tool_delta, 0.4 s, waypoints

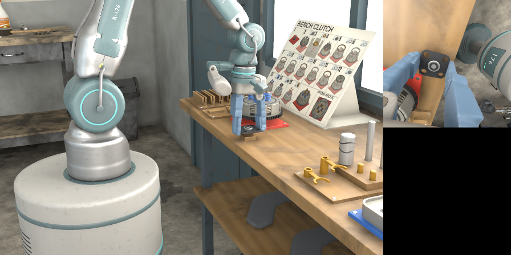R 115 415 1229, -7 100 -1, -95 -8 -31, 55. Base. Camera 437, -1 31 95, 100 3 0

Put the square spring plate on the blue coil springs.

R441464403500499501490 B500500500
